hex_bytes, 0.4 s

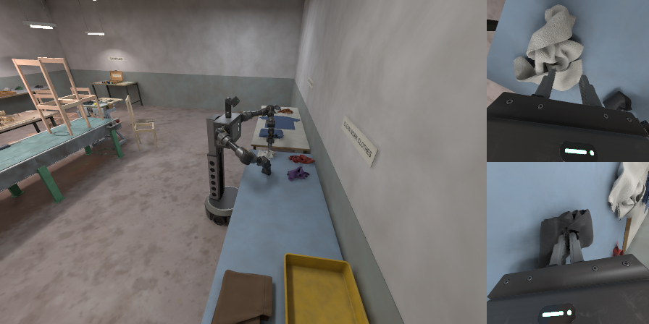R 263 1150 1809, 11 70 70, 11 -71 70, 9. L 327 1039 2123, 1 100 -1, 32 -1 -95, 46. Base. Camera 1180, 1 50 86, 100 -2 0

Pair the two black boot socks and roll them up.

80185C8077F47EC807C7080080080080080080094E800800800
